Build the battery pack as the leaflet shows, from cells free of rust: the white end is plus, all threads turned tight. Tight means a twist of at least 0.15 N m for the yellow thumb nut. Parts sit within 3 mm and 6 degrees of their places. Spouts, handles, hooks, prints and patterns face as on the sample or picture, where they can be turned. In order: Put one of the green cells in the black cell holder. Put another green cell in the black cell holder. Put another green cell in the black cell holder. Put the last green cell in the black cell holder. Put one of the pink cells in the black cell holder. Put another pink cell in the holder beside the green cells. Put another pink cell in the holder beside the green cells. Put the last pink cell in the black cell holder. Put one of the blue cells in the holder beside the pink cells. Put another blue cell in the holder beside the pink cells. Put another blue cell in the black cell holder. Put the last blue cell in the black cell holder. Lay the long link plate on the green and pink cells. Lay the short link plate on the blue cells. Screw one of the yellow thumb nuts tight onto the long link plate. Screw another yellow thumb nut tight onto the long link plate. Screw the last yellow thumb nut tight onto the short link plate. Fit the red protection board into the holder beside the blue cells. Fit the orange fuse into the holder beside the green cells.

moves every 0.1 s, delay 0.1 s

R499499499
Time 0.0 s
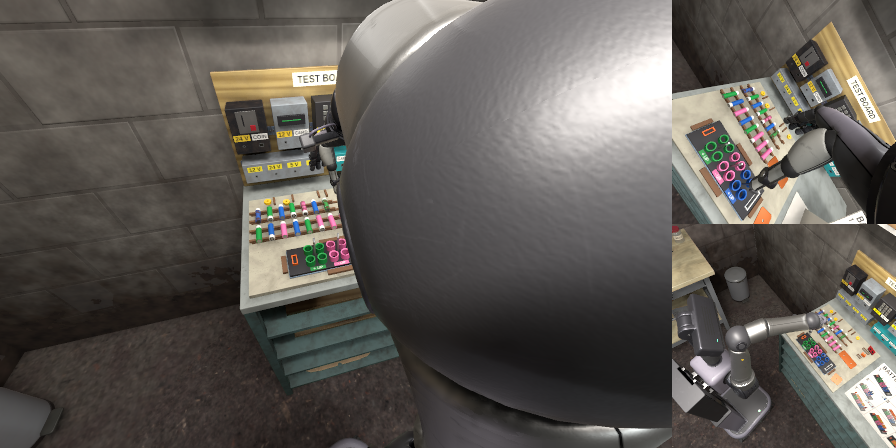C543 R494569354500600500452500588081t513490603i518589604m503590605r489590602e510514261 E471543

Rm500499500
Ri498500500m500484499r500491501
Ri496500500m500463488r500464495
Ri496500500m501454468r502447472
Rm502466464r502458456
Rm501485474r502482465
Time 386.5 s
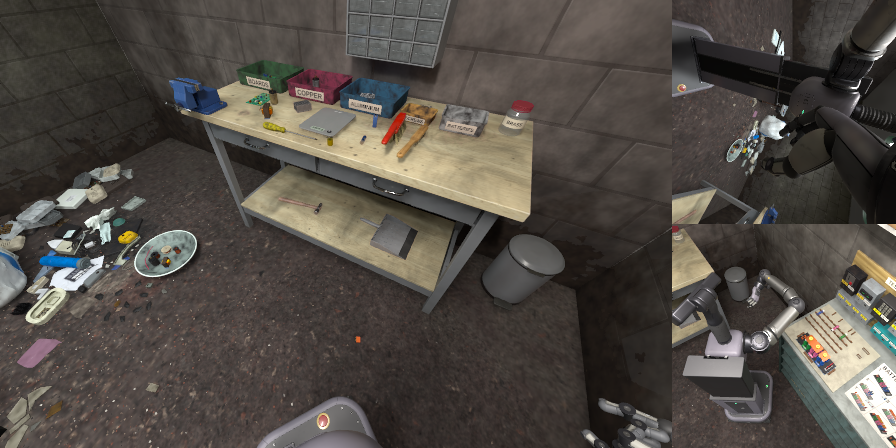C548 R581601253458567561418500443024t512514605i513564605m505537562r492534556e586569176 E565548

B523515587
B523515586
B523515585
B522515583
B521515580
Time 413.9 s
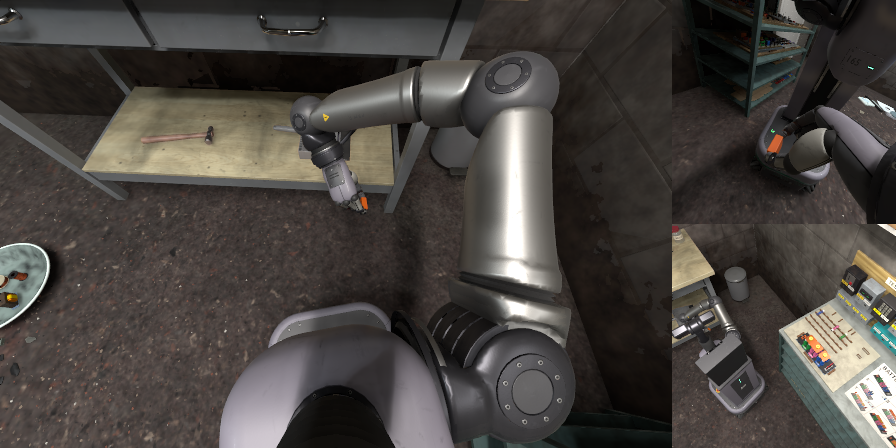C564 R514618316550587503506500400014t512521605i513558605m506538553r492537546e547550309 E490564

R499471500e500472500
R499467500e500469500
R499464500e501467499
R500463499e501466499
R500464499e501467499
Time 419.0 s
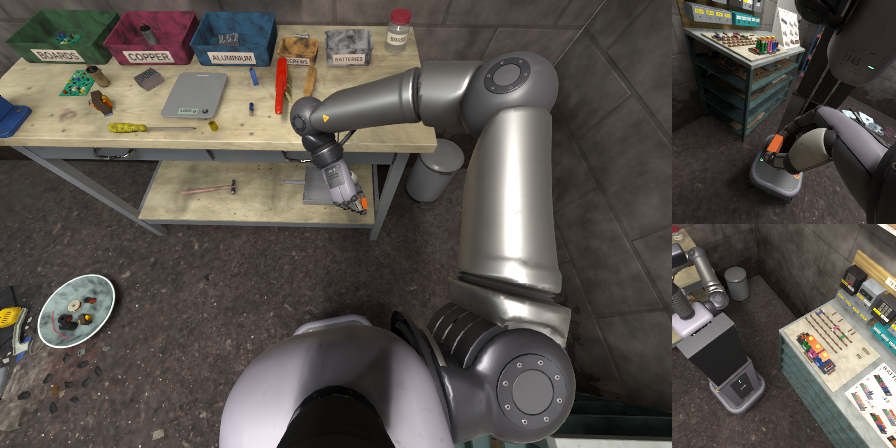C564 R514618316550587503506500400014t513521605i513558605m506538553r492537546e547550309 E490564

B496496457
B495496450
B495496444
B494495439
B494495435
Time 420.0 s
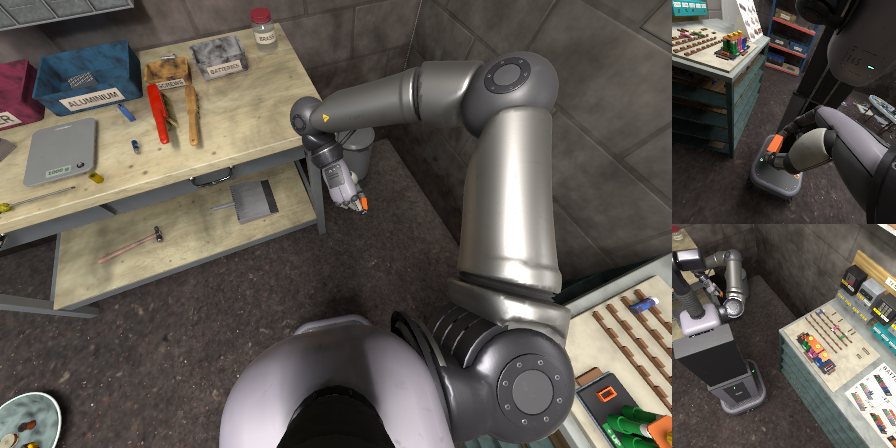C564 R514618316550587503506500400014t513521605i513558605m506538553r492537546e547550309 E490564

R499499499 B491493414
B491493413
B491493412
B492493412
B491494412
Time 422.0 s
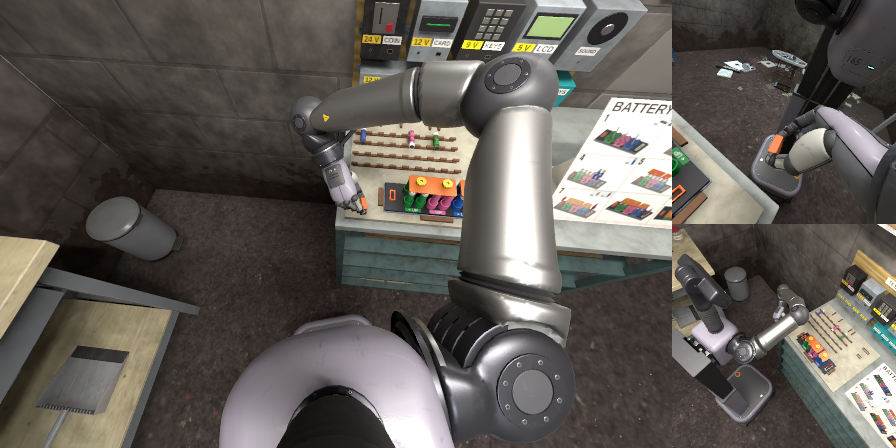C564 R514618316550587503506500400014t511522604i513558605m506538553r492537546e547550309 E490564

B499499483
B499499490
B502499495
B512496493
B528492486
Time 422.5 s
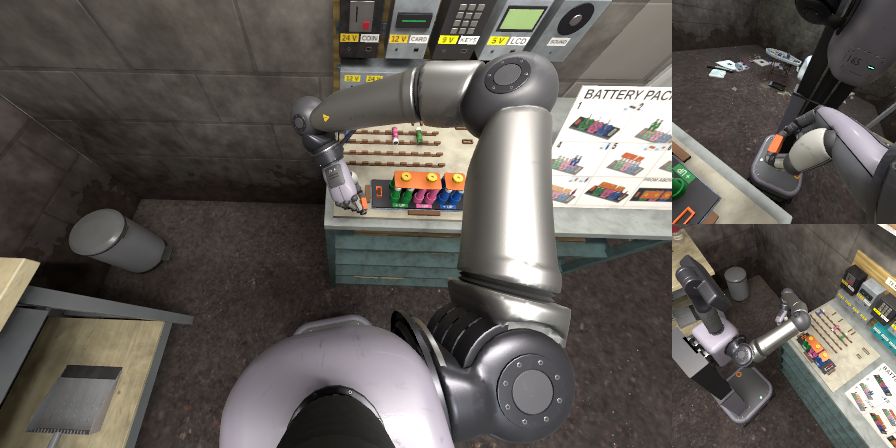C564 R514618316550587503506500400014t512522604i513558605m506538553r492537546e548550310 E490564

R500501503500500500500 B542487478
B550484474
B550484473
B543487477
B530491483
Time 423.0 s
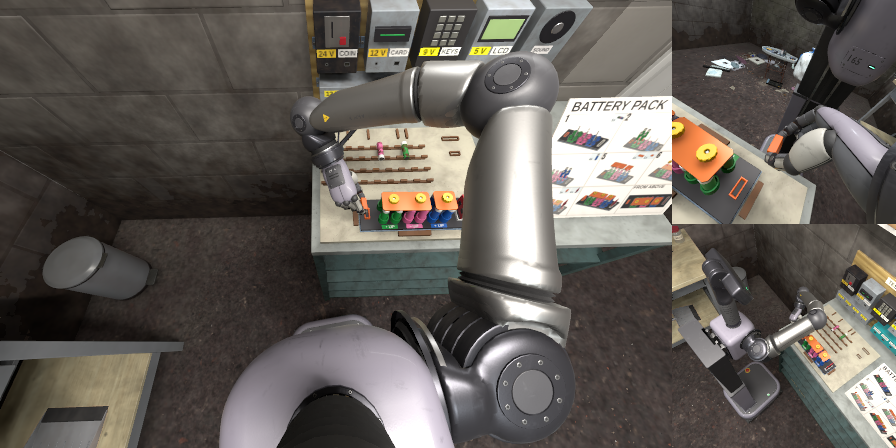C564 R514618315550587503506500400014t512522604i513558605m506538553r492537546e548550309 E490564

B514495492
hold
hold
hold
hold
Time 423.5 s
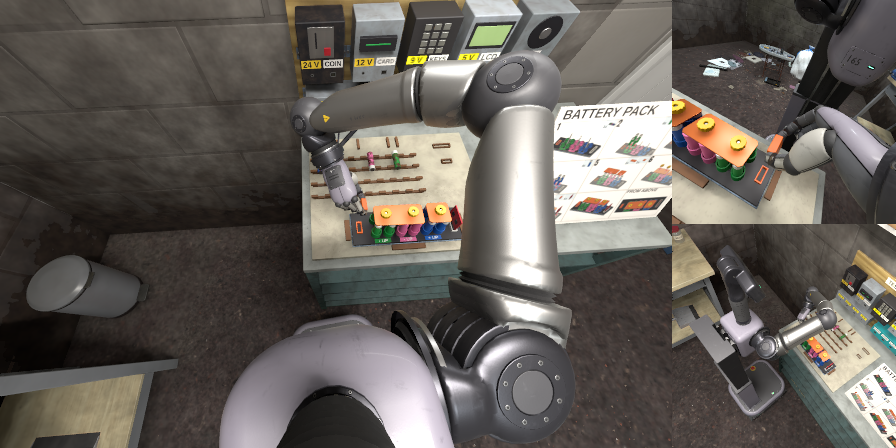C564 R514617316550587503506500400014t512522604i513558605m506538553r492537546e547550309 E490564

hold
hold
hold
hold
R499499499
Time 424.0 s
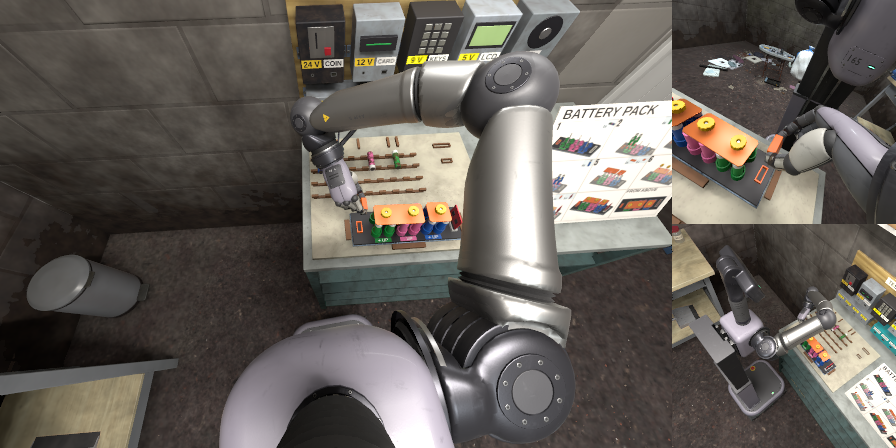C564 R514618316550587503506500400014t512522604i513558605m506538553r492537546e547550309 E490564

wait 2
E493495
E474479
E450460
E438451
Rt502510498 E448459
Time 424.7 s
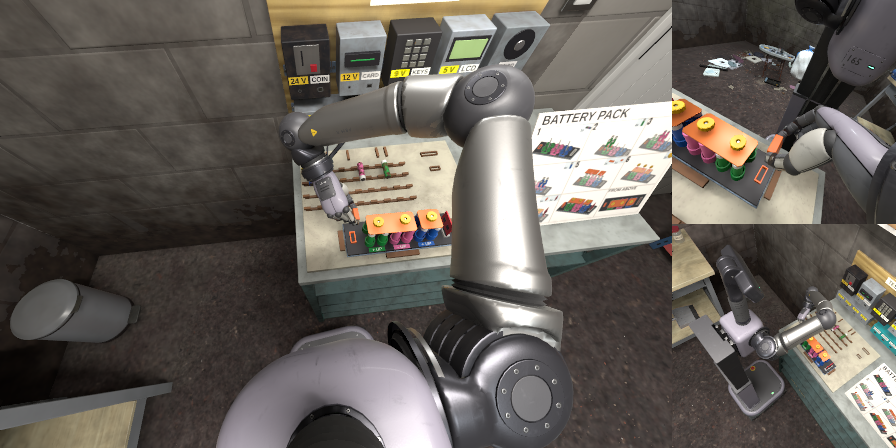C559 R504619316549587509518500402014t512522604i513558605m506538553r492537546e538552313 E483559

hold
hold
hold
hold
hold
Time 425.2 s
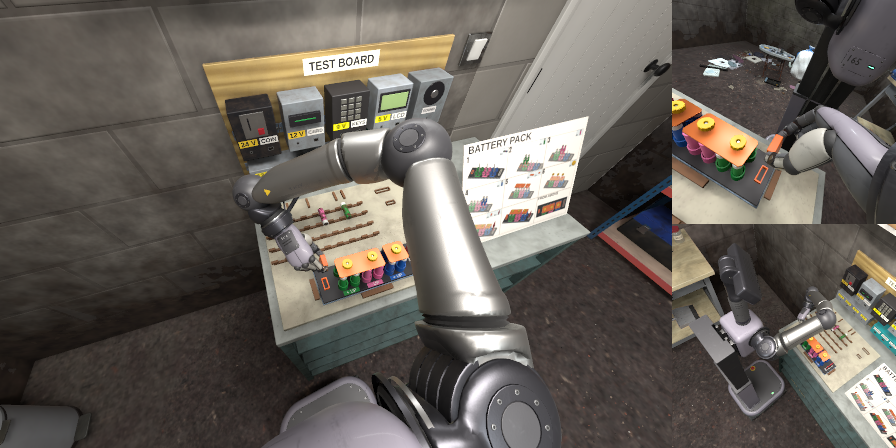C552 R491622314547587516532500405014t513522604i513558605m506538553r492537546e525554316 E475552

hold
R499510499501500497500
R499520499502500495500
R499529498503500492500
R498532498503499492500
R498533498503499491500
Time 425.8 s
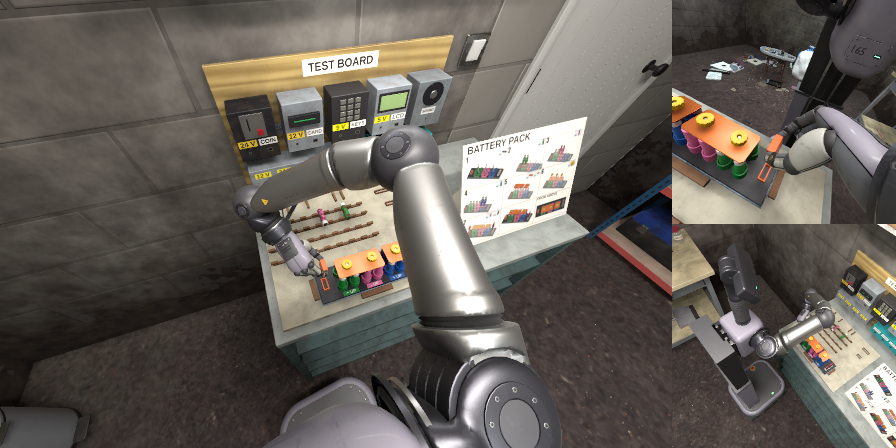C552 R491627314552584517532500405014t513522604i513558605m506538553r492537546e522557317 E475552

R498533499503499492500
R498534499503500491500
R499532498503500492500
R499524498503500494500
hold
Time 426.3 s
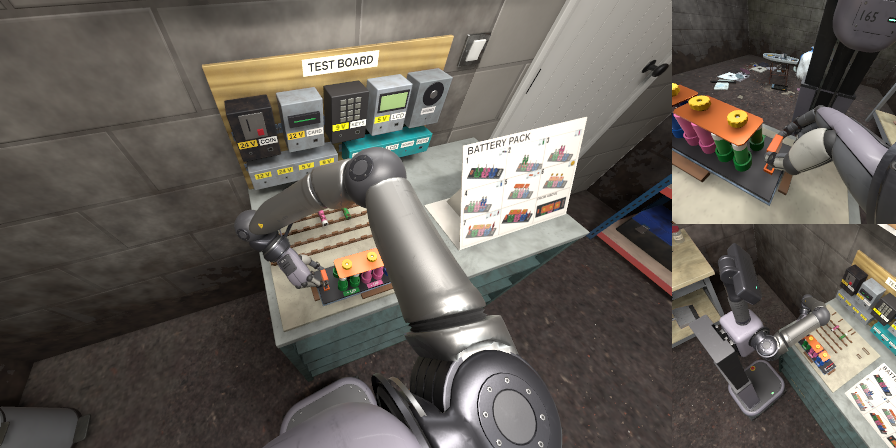C552 R491640314561576520532500405014t513522604i513558605m506538553r492537546e514565317 E475552

hold
R500501499
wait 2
R500502500500500499500t501509498i501491498
R500504500t501508498i501492498
R500506500t501507498i501493498r500500501
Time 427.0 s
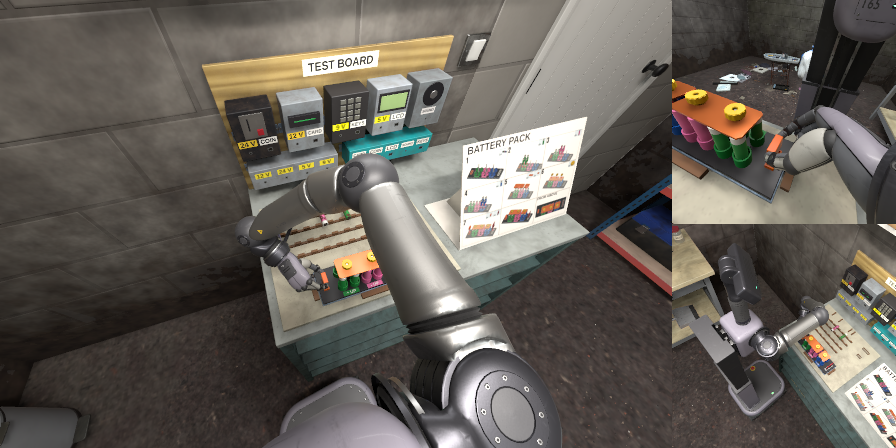C552 R491643314563575522532500405014t513522604i513558605m506538553r492537546e511568317 E475552

R499506499i501493499r500499501
R499505499t500506499i501494499m500500501
R500504499499500501500r500499501
R501502499498500506500
R502501500496500513500m500499501r500500501
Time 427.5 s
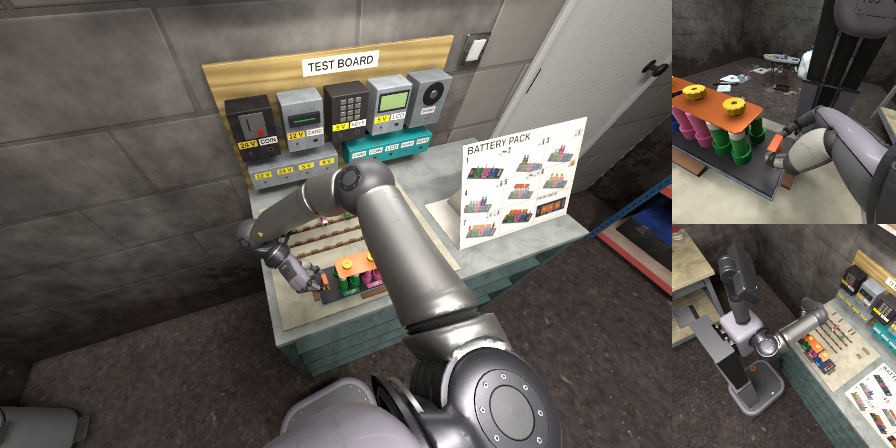C552 R491645314563575521532500405014t513521604i513559605m506538554r492536548e511569317 E475552

R502499501494500518500
R503499501493500521500r500500501
R503499501493500522500m500500501
R503499501493500522500
R503499501492500522500
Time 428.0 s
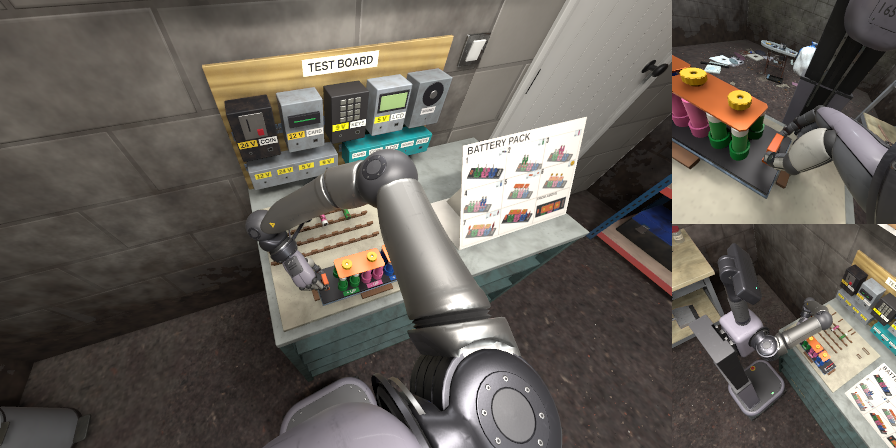C552 R491645315546587516533500405014t514521604i513559605m506537555r492535549e520567319 E475552

R503499501492500522500
R503499501492501522500
R503500501493501522500
R503500501493501522500
R503500500493500521500
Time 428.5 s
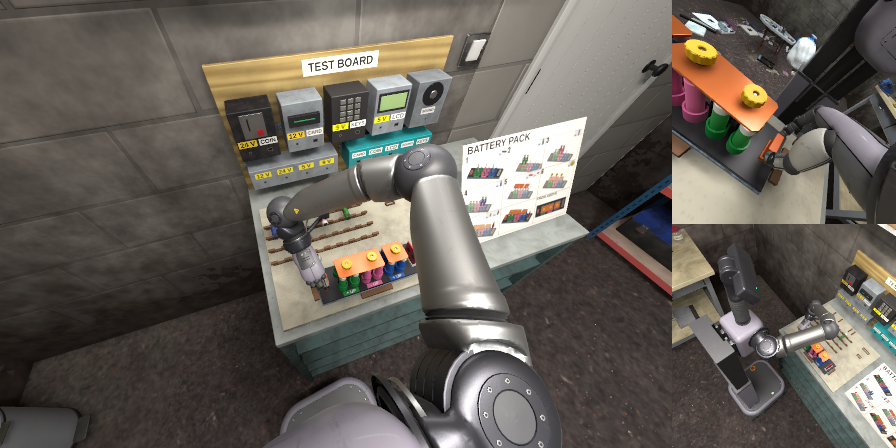C552 R492645315520598506532500405014t514521604i513559605m506537555r492535549e534566320 E475552

R502500500495500516500
hold
hold
hold
hold
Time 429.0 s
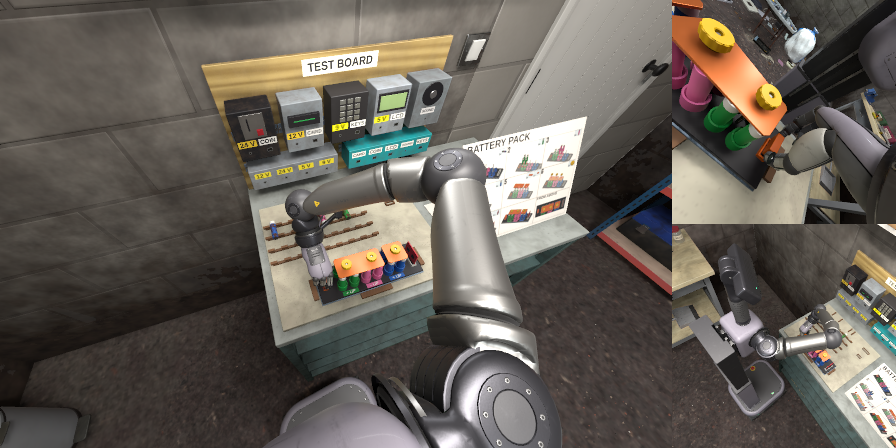C552 R492645315501600500532500405014t513521604i513559605m506537555r492535549e543567319 E475552

hold
R498500499501499497500
R497500499502499493500
R496500499503498490500
R496500498503498489500
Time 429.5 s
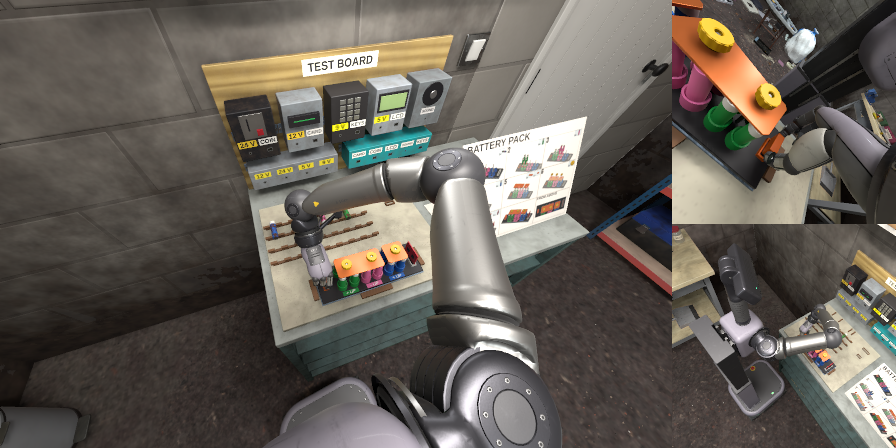C552 R492645315503600501533500405014t513521604i513559605m506537555r492535549e542567319 E475552

R497501499t499505499
R498502499501499495500
hold
R499502499
hold
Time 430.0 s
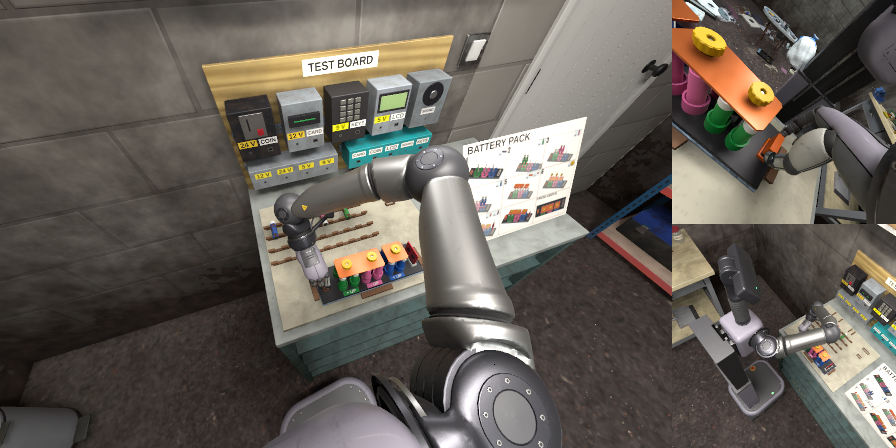C552 R492645315512599503534499406014t513521604i513559605m506537555r492535549e537566320 E475552

hold
R499500499501500498500t499509498i501490498
R499499499502500497500t500514496i502486496m500500499r500500499
R499500499
R499501499501500498500t500514496i502486496m500501498
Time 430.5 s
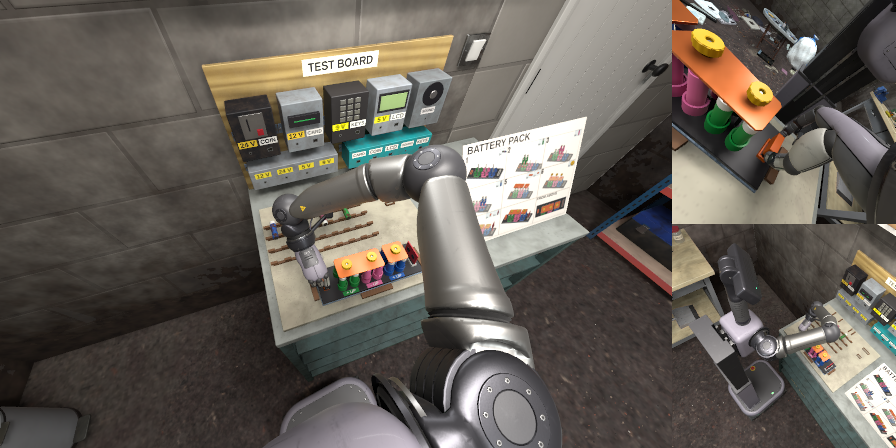C552 R492645315514599504534499406013t513522604i513558605m506537555r492535549e536566320 E475552

R499502499r500501499
R500503499500500499500
hold
hold
hold
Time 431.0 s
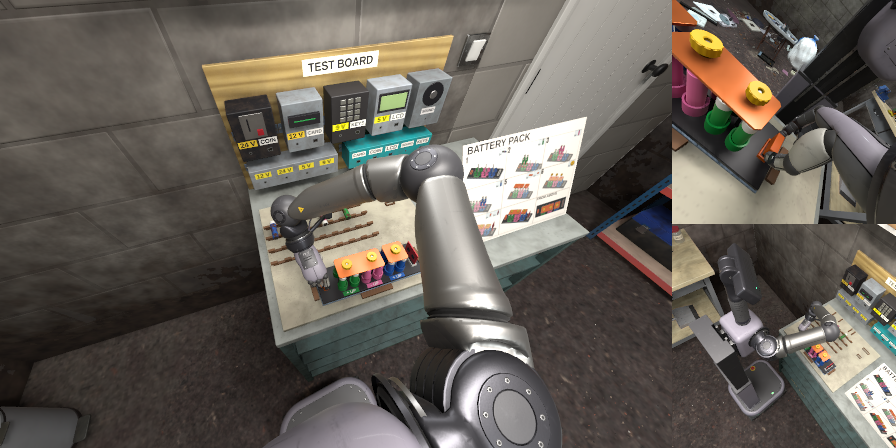C552 R492645315516599505534499406013t513522604i513558605m506538553r492536547e535566320 E475552

R500501500500501499500
R500501500500502499500
hold
R499502500
hold
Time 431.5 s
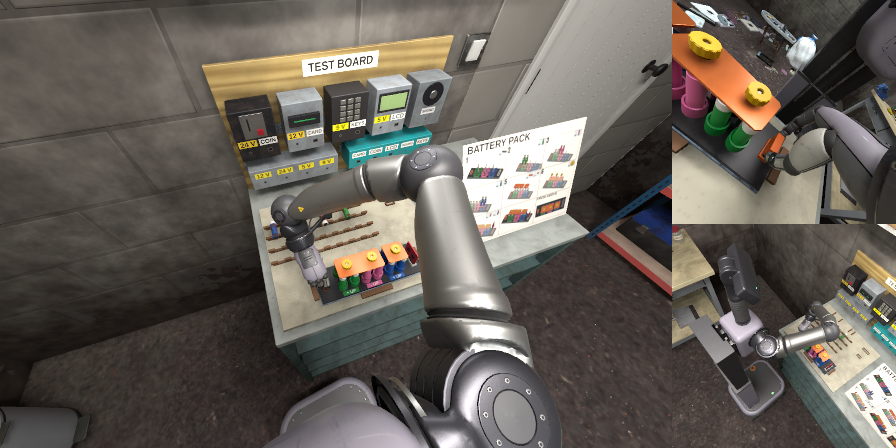C552 R492645315517598505533499406013t512522604i513558605m506538553r492536547e535566320 E475552

hold
hold
R500502500500502500500t502523492i503476492
Rt504535484i505465483
R500502500500503500500t505538481i506463480
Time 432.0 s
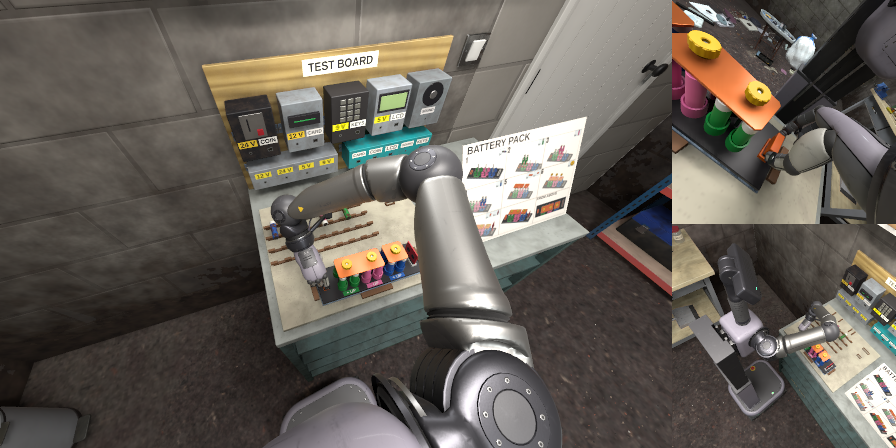C552 R492645315517598505532499405012t513523604i514558605m506538553r492536547e535566320 E475552

hold
Ri506463480
hold
R499503500
R499505500
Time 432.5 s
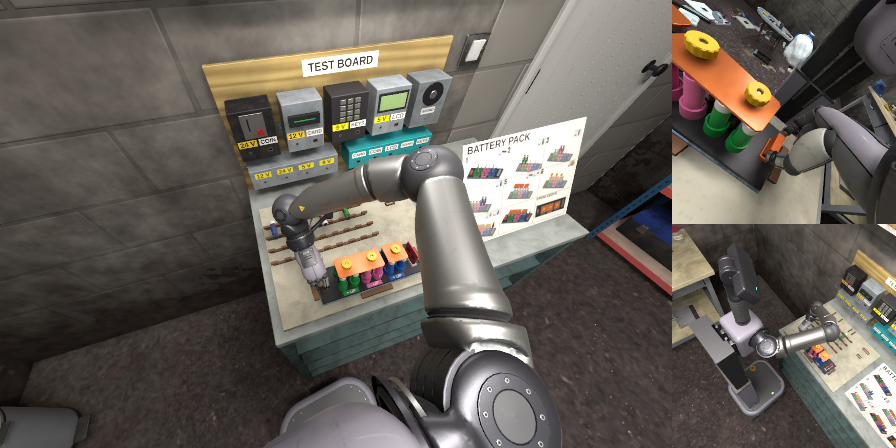C552 R492645315517598504530499405012t512523604i513558605m506538553r492536547e535566320 E475552

R499506500
R500507500
hold
hold
hold
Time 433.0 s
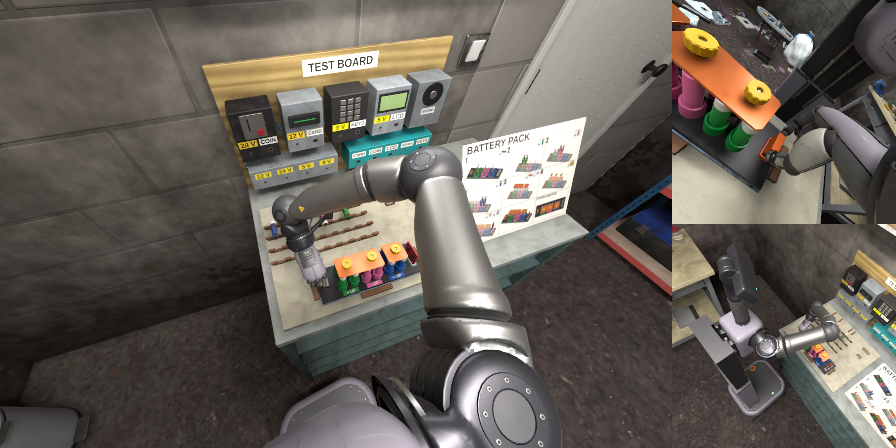C552 R491646315517598504530499405012t512523604i513558605m506538553r492536547e535567320 E475552

R500507501
R500509501500499500500
R500510501
R501511502
R501512502500499500500
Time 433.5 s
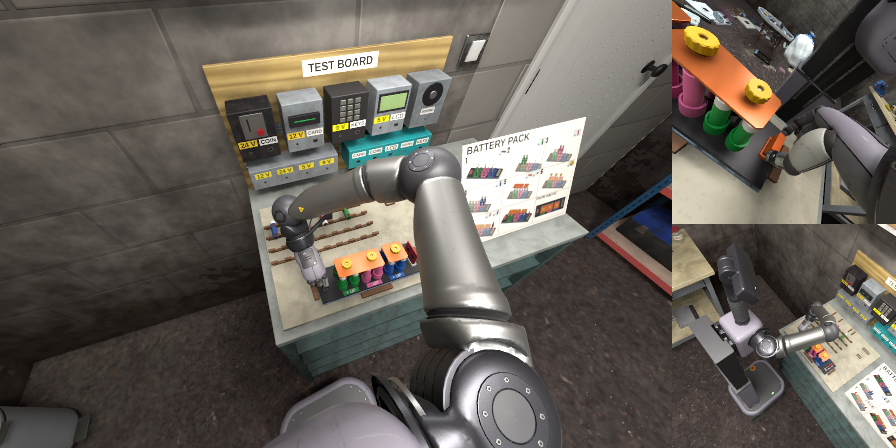C552 R491646316517598505531499405012t513524604i513558605m506538553r492536547e535567321 E475552

R502512503
R502512502
hold
hold
R502512502
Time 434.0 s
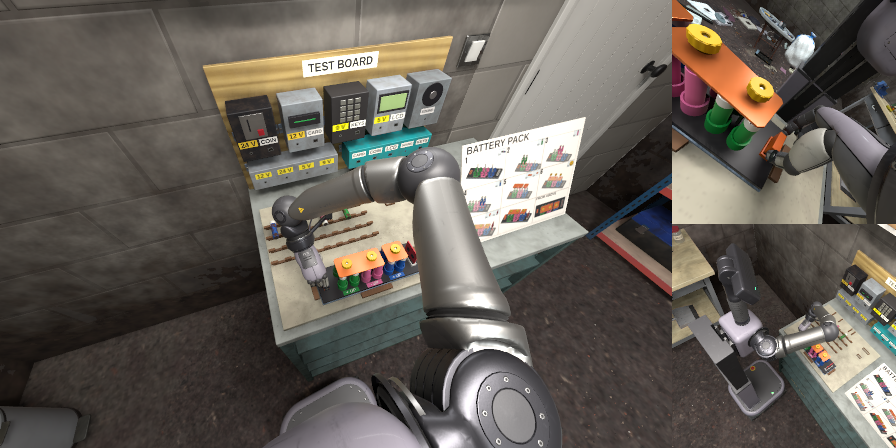C552 R491647316517598505532499405011t513524604i513559605m506538553r492536547e534567321 E475552

R502514503
R502515503
R501514503
hold
hold
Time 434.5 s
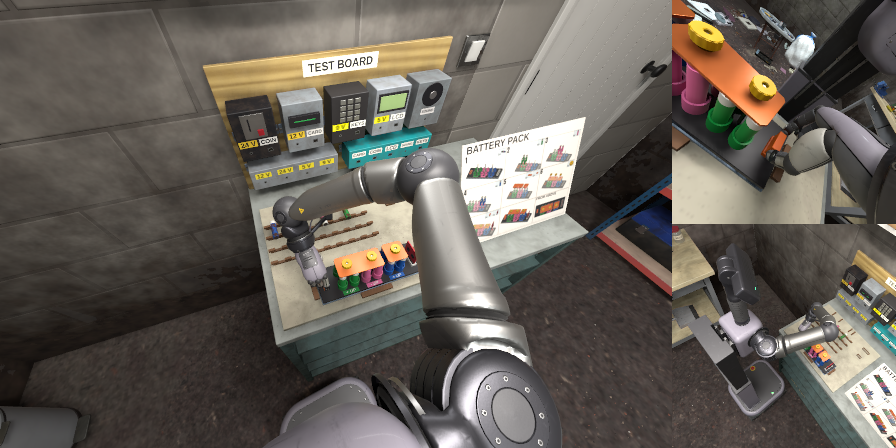C552 R492648316517598505532499405011t513525603i513559605m506538553r492536547e534568321 E475552

hold
R502509501
R501504500
R500500500
R500497499
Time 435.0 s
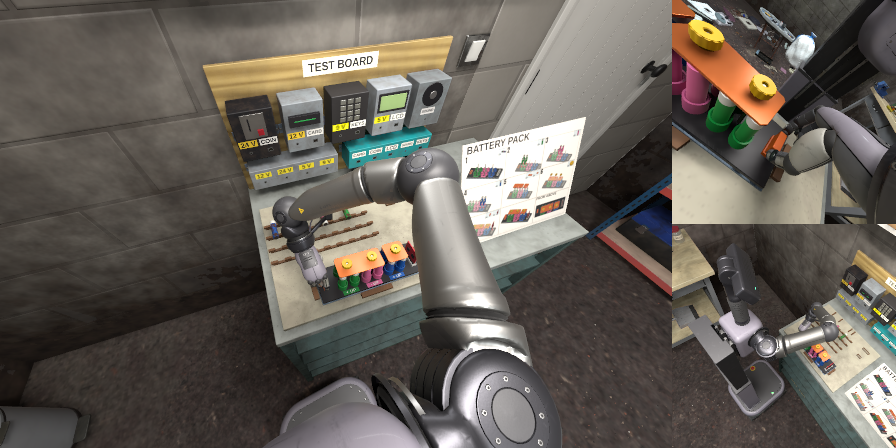C552 R492648316517598505532499405011t513525603i513559605m506538553r492536547e534568321 E475552

hold
R500498499
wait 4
Rt502520493i503478493
Rt500501500i500499500
Rt500499500i500502500
Rt500498500i500503500
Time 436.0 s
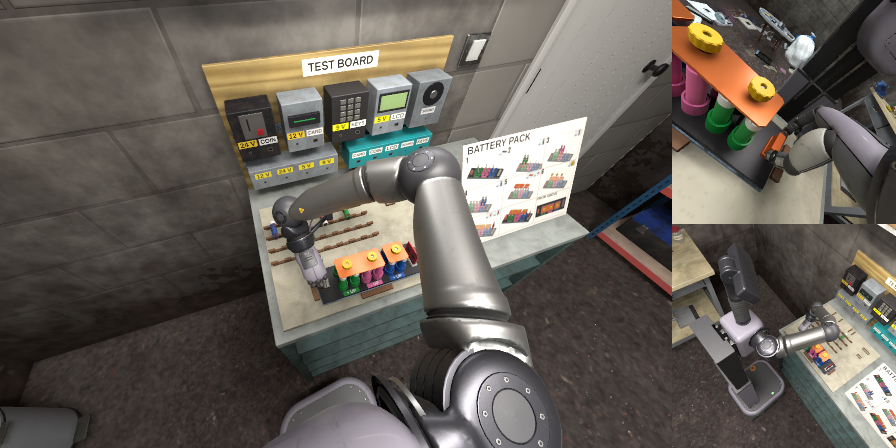C552 R492647315517598505532499405013t512523604i512560605m506538553r492536547e535567320 E475552

Rt500497500i500503500
Rt500491500i500506500m500499502r500499502
Rt500492500i500504500m500499505r500499504
Rt500495500i501500500m500499506r500499504
Ri500498500m500500506r500499504
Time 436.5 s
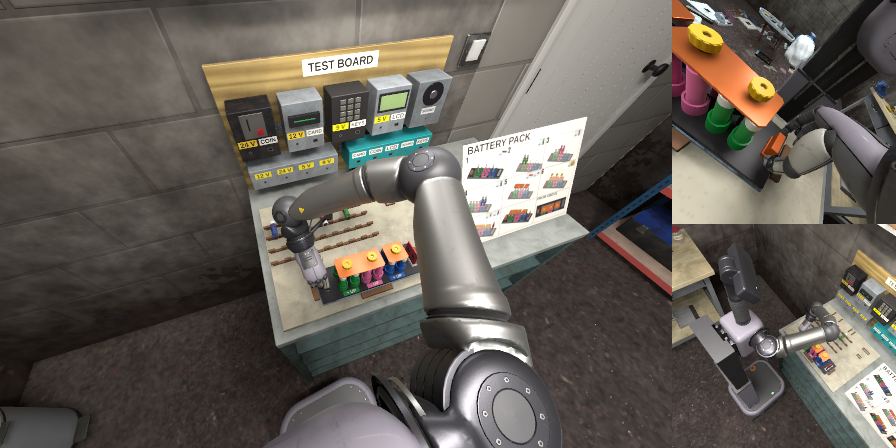C552 R492647315517598505532499405024t512515604i512566605m506537556r492535549e535567320 E475552

Rr500499504
R499494499
R499485499m500500501
R499473499r500500501
R500463499e510486497
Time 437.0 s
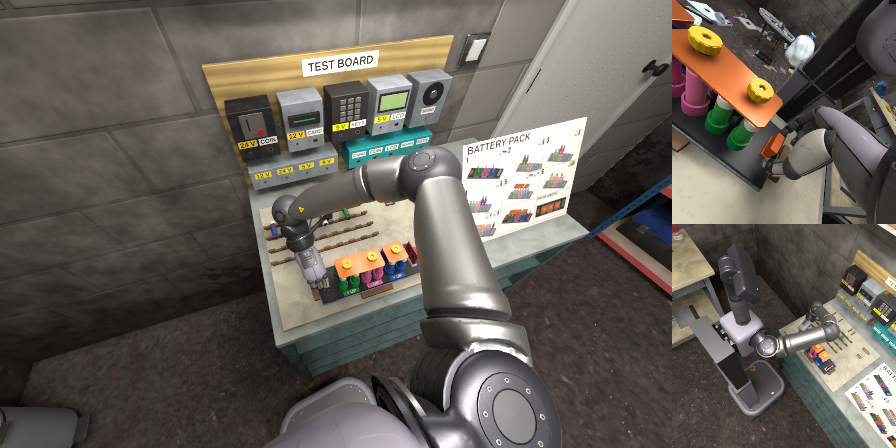C552 R492646315517598505532499405024t512514604i512564605m506537561r492534555e535566320 E475552

R500455499
R500447499
R499452499
R499467499
hold
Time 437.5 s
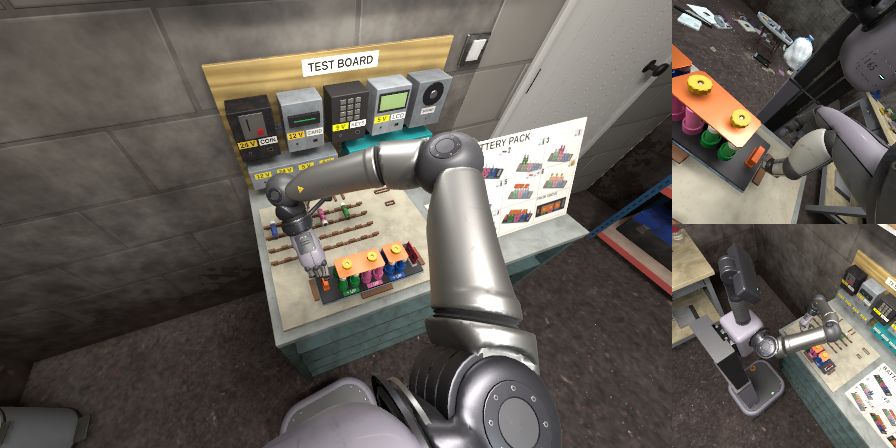C552 R492629315517598505532499405024t512514604i512564605m506537562r492534555e539559318 E475552

Rm500500501
hold
hold
hold
hold
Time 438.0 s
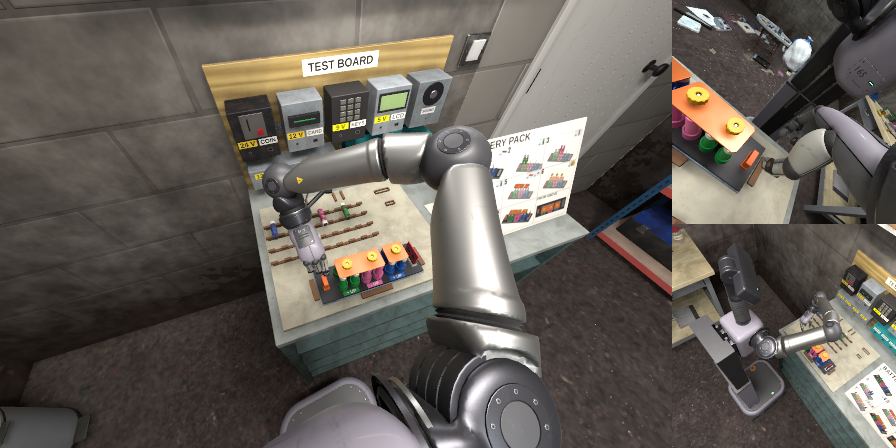C552 R492625315517598505532499405024t512514604i512564605m506537563r492534555e540557317 E475552

hold
R499500498
hold
hold
hold
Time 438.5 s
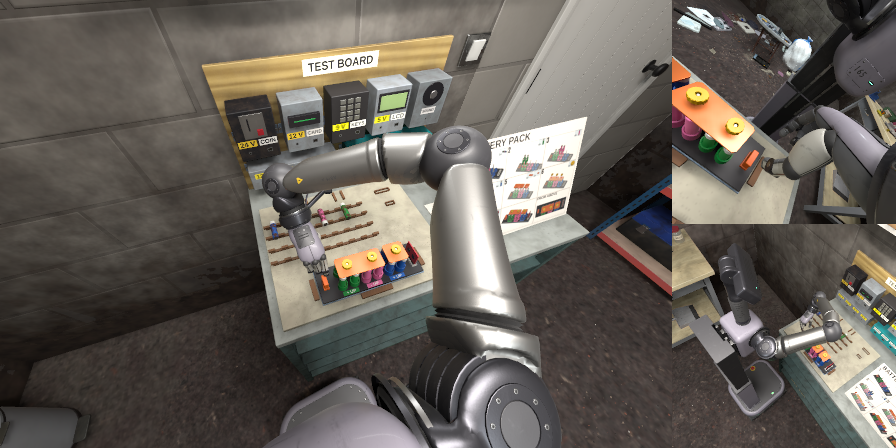C552 R492625315517598505532499405024t512514604i512564605m506537563r492534555e540557317 E475552

done
